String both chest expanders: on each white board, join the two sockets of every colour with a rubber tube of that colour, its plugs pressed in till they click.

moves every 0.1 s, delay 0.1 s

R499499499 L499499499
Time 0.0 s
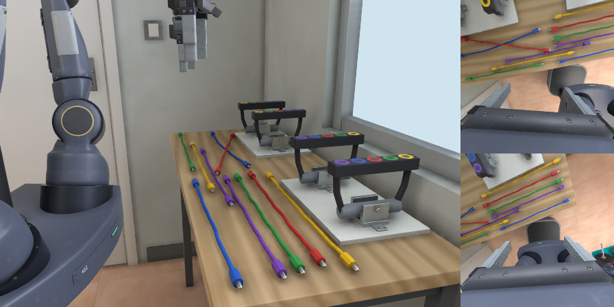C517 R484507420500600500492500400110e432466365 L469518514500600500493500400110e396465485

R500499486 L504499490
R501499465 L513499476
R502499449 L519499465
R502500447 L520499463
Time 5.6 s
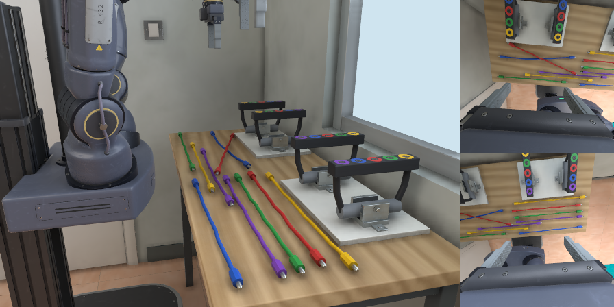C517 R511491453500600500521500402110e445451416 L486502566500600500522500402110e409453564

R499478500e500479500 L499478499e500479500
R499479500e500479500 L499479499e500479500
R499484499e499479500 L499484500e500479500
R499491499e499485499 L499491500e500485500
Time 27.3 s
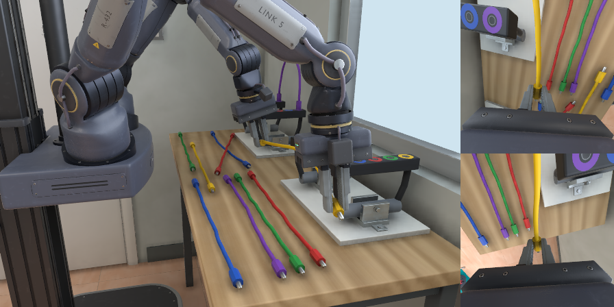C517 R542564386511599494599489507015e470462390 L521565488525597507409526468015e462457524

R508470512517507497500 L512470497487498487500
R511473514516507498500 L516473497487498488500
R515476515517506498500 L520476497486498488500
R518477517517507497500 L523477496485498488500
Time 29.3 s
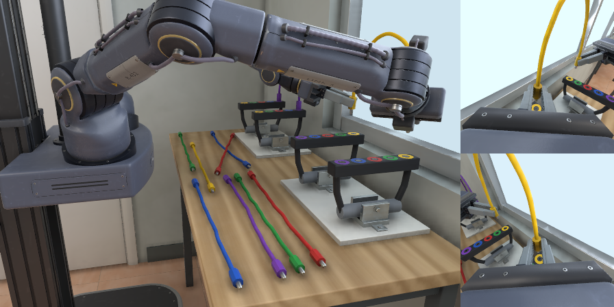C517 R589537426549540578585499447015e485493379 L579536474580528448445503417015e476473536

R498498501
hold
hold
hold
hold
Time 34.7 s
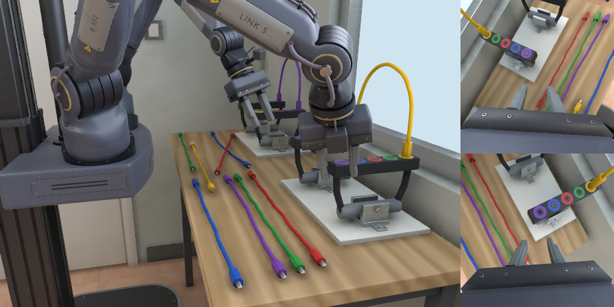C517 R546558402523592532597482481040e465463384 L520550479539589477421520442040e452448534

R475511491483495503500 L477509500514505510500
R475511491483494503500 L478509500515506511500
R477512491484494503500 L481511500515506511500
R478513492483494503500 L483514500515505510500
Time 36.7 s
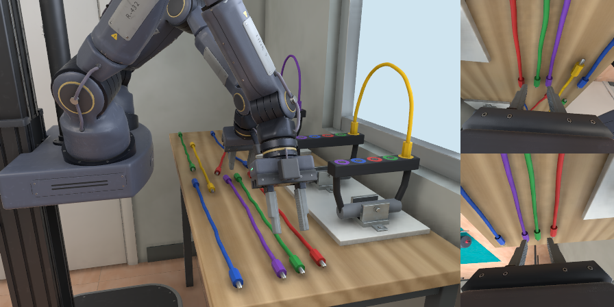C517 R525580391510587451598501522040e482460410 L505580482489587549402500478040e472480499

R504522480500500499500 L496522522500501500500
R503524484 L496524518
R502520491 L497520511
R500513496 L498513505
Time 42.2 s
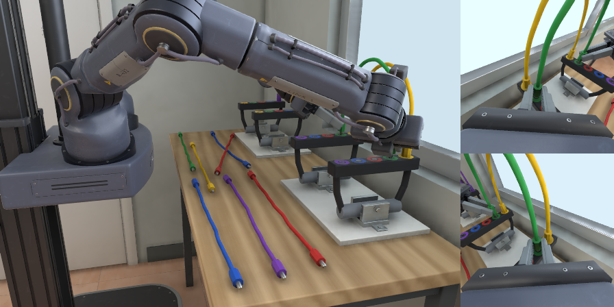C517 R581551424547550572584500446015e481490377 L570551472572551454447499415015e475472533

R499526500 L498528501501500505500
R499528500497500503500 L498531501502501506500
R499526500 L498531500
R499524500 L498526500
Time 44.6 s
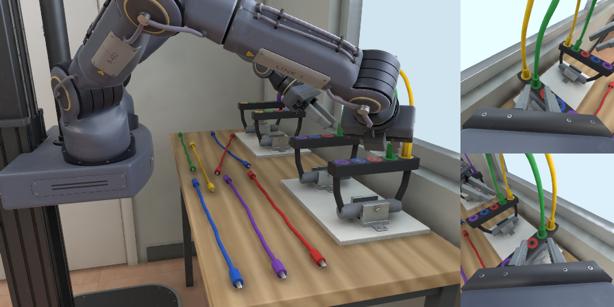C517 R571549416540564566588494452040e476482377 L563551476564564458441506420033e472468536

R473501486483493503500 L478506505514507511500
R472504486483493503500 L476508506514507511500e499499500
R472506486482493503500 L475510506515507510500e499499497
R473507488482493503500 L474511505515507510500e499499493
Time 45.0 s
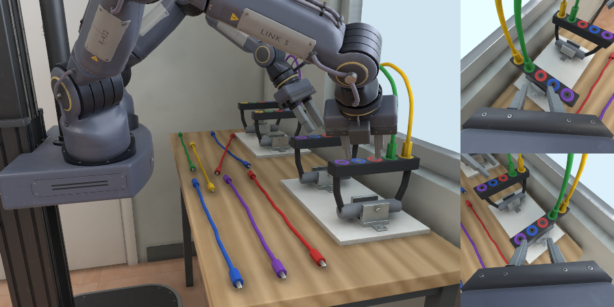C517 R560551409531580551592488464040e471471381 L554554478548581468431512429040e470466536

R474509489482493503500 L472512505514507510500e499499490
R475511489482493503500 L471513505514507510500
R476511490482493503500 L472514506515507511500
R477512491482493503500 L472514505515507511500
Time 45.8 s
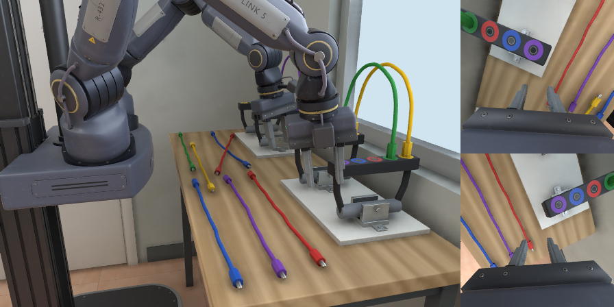C517 R541561400517598507598484492040e467458392 L531566482517599500414515451040e470466526

R486517494482493504500 L476515505515507510500
R488518495482493504500 L478515504514507510500
R490517496482493503500 L480515505515507511500
R493517496482493503500 L483513505515507511500
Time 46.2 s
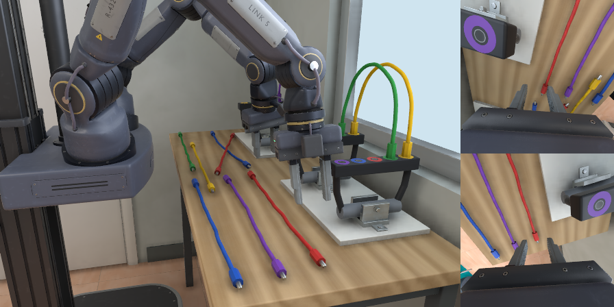C517 R535569398512598483599489506040e471457399 L522573484503598521407511464040e472470517

R496518496482493503500 L485512504514507510500
R499518497482493503500 L488512504514507510500
R502517498482493502500 L492511505514507510500
R503513499486494502500 L494508504512506508500
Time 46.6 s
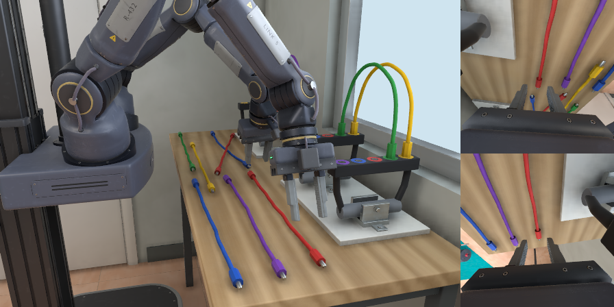C517 R535577396510591460598497518040e481460408 L516578486492590542403503475040e474478508

R501505500493497501500 L497503502
hold
hold
hold
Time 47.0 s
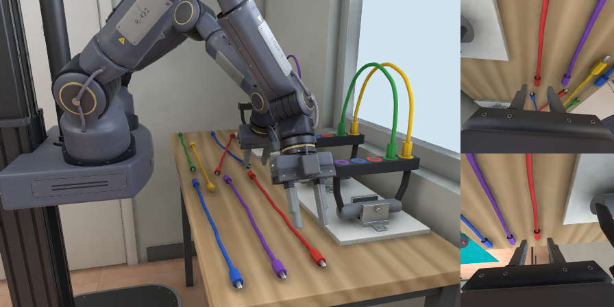C517 R535580396511587451597500522040e486463414 L515580486489587549402500479040e475484502

R501511489500500500487 L496511512500499500487
R503522479 L494522522
R503526480500501500500 L495526521
R502522488 L496522514
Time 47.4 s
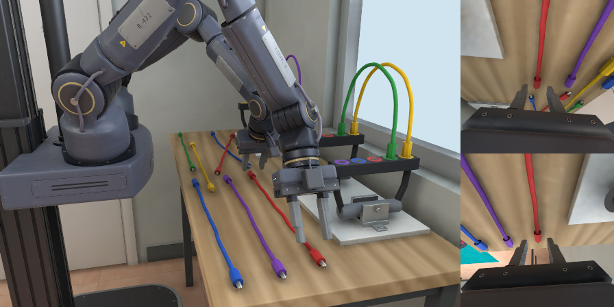C517 R536586390511587451598501522033e489467412 L514586492489586549402500478032e476485504

R500515494 L497516507
R499508499 L498508502
L499503500
hold
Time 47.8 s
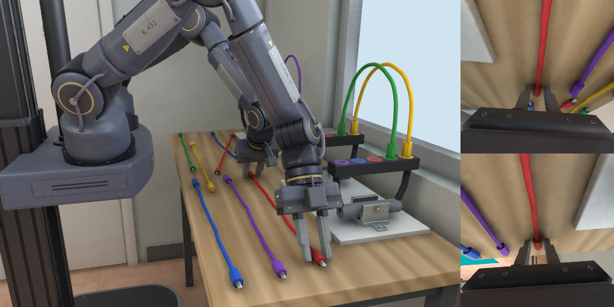C517 R537592388510587451598500521027e493472412 L514592494489586549402500478027e478487505

hold
R499499501500500500473 L499500501500500500473
hold
hold
hold
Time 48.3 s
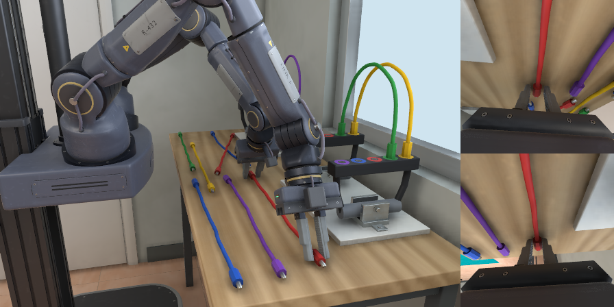C517 R537592388511587451598500522016e493472412 L514592494489586549402500478027e478488505

hold
hold
hold
hold
R499492501 L498492500
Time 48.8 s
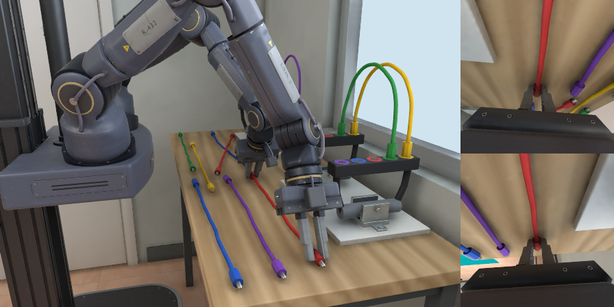C517 R537592388511587451598500522015e493472412 L514592494489586549402500478015e478488505

R499481501501500500500 L498482500499499499500
R498465501507502498500 L498465499494497495500
R496452500514505497500 L498452498488495492500
R497446501518507497500 L498446496485493490500
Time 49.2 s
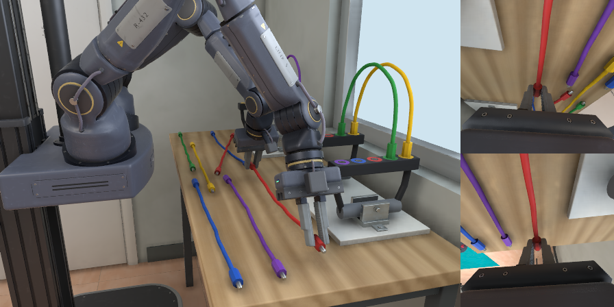C517 R537582388511590457598497519015e487466409 L513582494492589544403503476015e476481508

R498449503519507497500 L500449495485493490500
R500455505518507497500 L502455494485493490500
R502458506519507497500 L505458494485493489500
R503463508519507497500 L506463493485493489500
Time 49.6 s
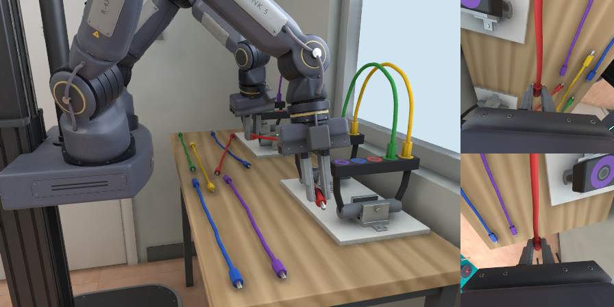C517 R536561389512597481599489507015e469455399 L514561491503597522407511464015e466462521

R504467509518507497500 L508467492485493490500
R506471510518507497500 L510471491485493490500
R508474511519507497500 L512474491484493489500
R509479512519507497500 L514478491484493489500
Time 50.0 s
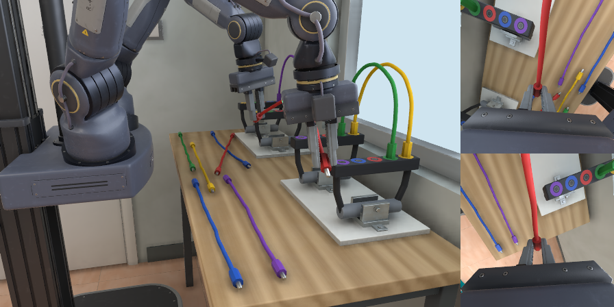C517 R539548392516599506599484493015e461453395 L518547487517599501414515452015e457453531

R510481514519507497500 L516481491484493489500
R512485515518507497500 L517485490485493489500
R514487516518508497500 L520488489485493489500
R516491517518507497500 L522491489485493489500
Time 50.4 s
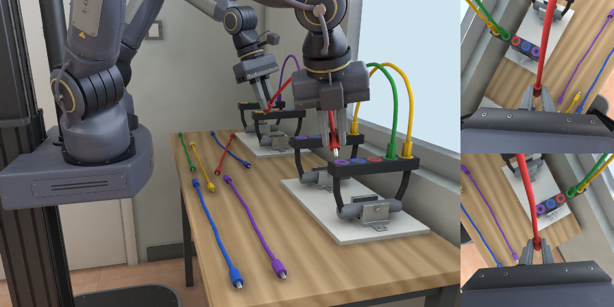C517 R544540398522593531596484478015e459454392 L525540483533593482422516439015e452449537

R518493518519507497500 L524493490484493489500
R519496519519507497500 L526496490484493489500
R521498521518507496500 L528498489485493489500
R523500523518507496500 L531500489485493489500
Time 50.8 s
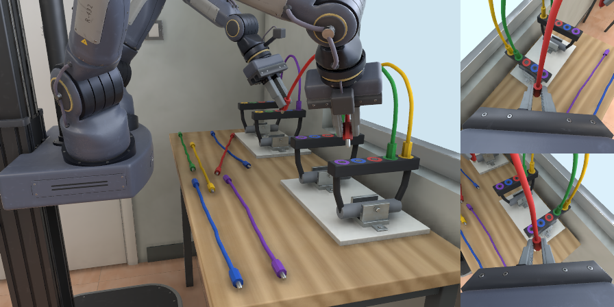C517 R552538406530580552593488464015e462459387 L537538478549580466431512428015e454450539

R524502523518508497500 L532502489485493489500
R525504523518507497500 L533504490485493489500
R526505524517507497500 L533505490486494489500
R525506523516506497500 L533506491487494490500
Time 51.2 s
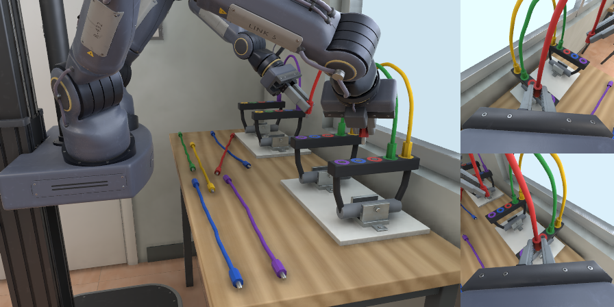C517 R564540415540563567588495452015e468468382 L551540473564563456441505420015e460455535

R523506521514506497500 L529506492488494491500
R514503513508504498500 L517503495
L505500499498499498500
hold
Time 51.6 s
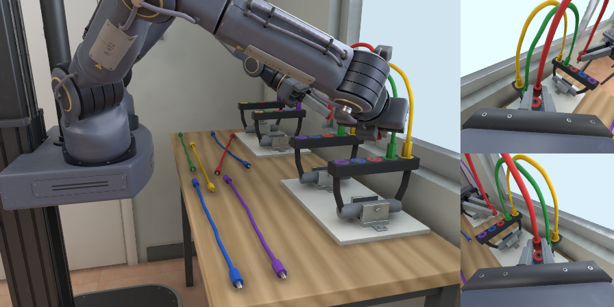C517 R572542422547550573584501446015e474477379 L562542470573550453446500416015e467462529

hold
hold
R499508501 L499508500
R499515501498500500500 L499516500
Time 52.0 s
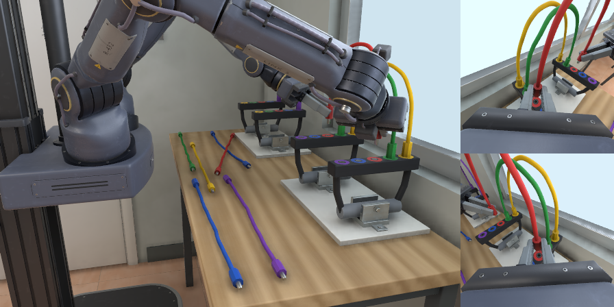C517 R572542422547550573584500446015e474477379 L561542470573550453446500416015e467462529

R499516501 L499517500500500501500
R498512501 L499513501
R498511501 L498511501
R499512501 L498512501
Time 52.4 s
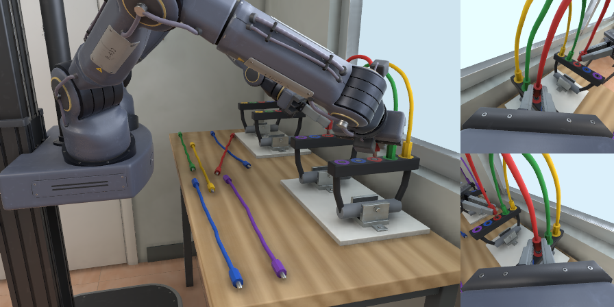C517 R572549422547551572584499446015e475480378 L562549470572551453446499416015e470465528

R499517501499500501500 L498517500501500502500
R498522500498500502500 L498524501501500504500
R498525500 L498527501
R498528500497499503500 L498530501502500505500
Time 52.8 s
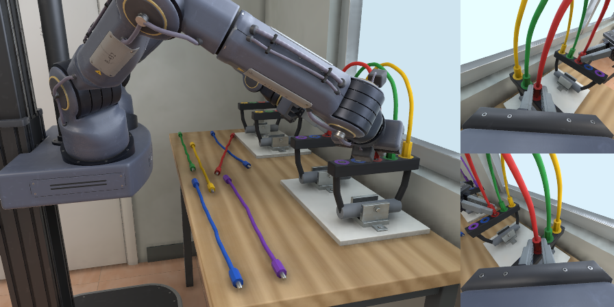C517 R572553422548551572584499446016e477483377 L561552470573550453446499416015e472468527

R498525500 L498528501503500506500
R498524500 L498525501
R498516501497499504500 L498517501503500505500
R498506501498499503500 L498507501502500503500
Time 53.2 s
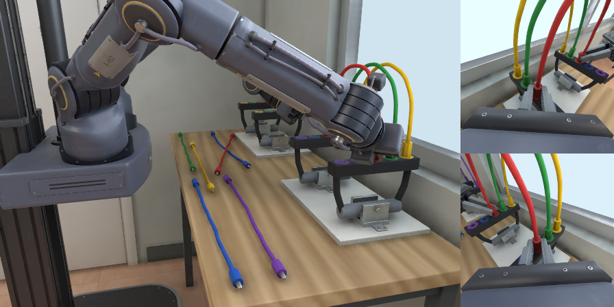C517 R572553422548549573584499446015e477485376 L561553470573549453446499416015e473469527

R498501501 L499502501502500502500
R498497501498500501500 L499498501
R498496501 L499497501501500501500
hold
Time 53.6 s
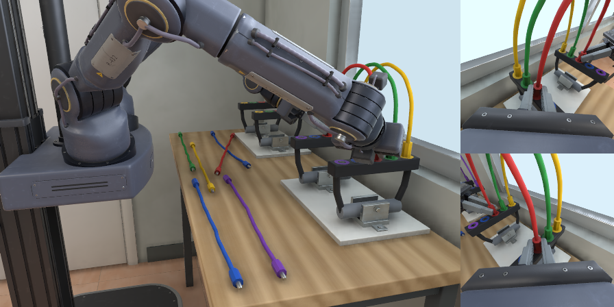C517 R572553422547551573584499446015e477484377 L561553470572551453446499416015e471468527

hold
R498498501
hold
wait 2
R498498501500500500512 L498497501500500500512
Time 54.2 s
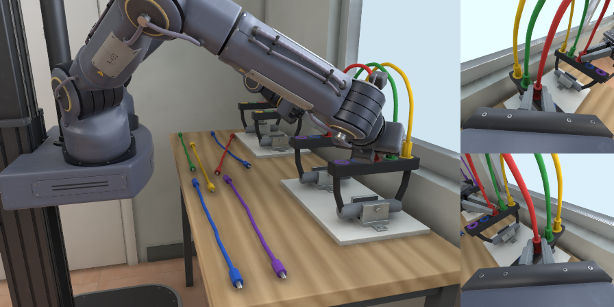C517 R572553422547551572584499446015e476483377 L561553470572551453446499416015e471467527

hold
hold
L497500501501500500500
hold
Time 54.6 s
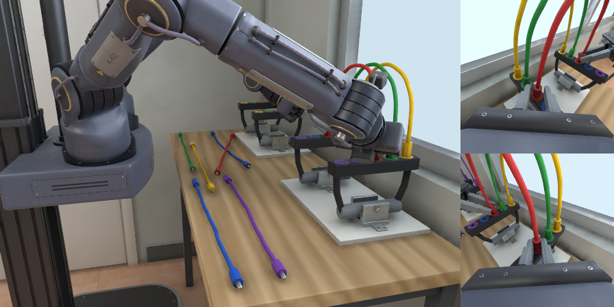C517 R572553423547551572584499446023e476483377 L561552470573551453446499416027e471467527

hold
R499500499
R496495495 L494496504
R491490489500500500513 L488492508500500500513
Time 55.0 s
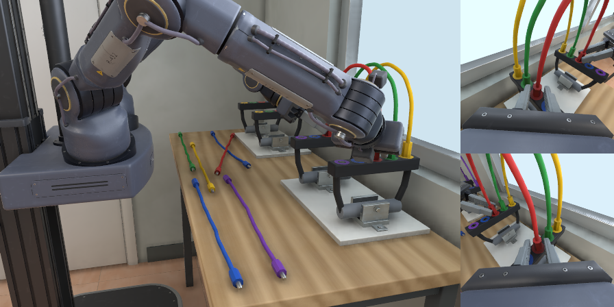C517 R572553422547551572584499446027e476483377 L561552470573551454446500416027e471467526

R486490487496498501500 L484492508505502503500
R483494486492496501500 L483497506511505508500
R479498487489495502500 L479501504514507510500
R474501486488495502500 L475504504514507511500
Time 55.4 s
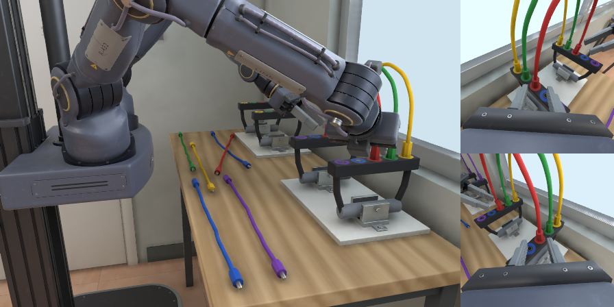C517 R566550416543557570586497449040e472478377 L555550473566561456442505418040e467462529

R470502485487495502500 L469506502515507511500
R467505484486495502500 L466507501515507511500
R465507483485494502500 L463509500515507511500
R463508483485494502500 L460510500514507510500
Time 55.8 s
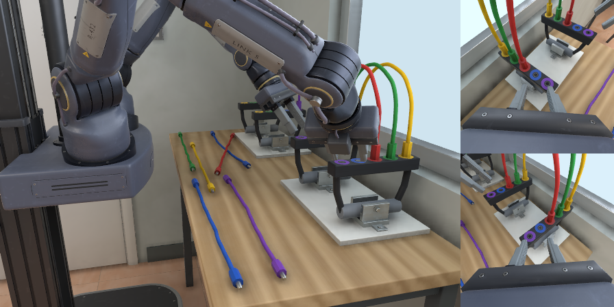C517 R553552409537571560590490457040e466469380 L542553474551579466433512427040e463458531

R461510482484493503500 L456512499515507511500
R460512483484493503500 L455512499515506511500
R459513483484493503500 L455513498515506511500
R459514483483493503500 L454515498514507511500
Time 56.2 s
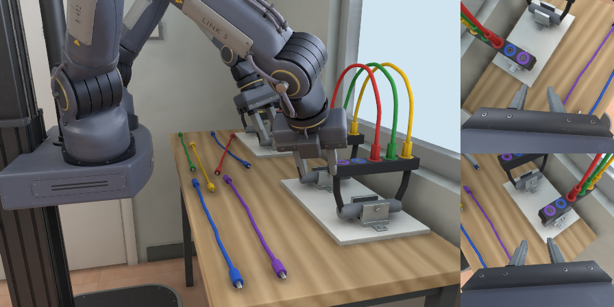C517 R537557402528585545594485469040e459460384 L524558473535592480424515437040e459454525

R460515483482493503500 L454515498514507510500
R463515485482493503500 L456514499514507510500
R465514485482493503500 L458514498514506510500
R467514485482493503500 L460515498514506510500
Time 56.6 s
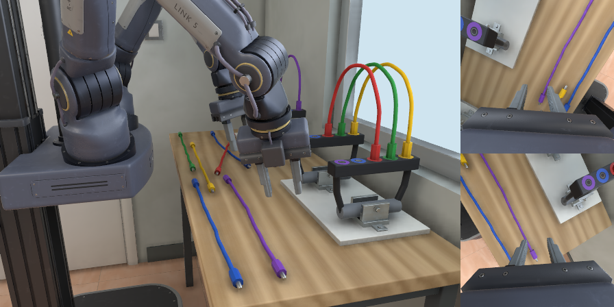C517 R520563395521595524597483483040e453453389 L505565472519598498416515449040e456453518

R469515486482493503500 L463514498513506510500
R472515487482493503500 L467513499512506509500
R474514488481493503500 L469513499512506509500
R477513489482493503500 L472512500512506509500
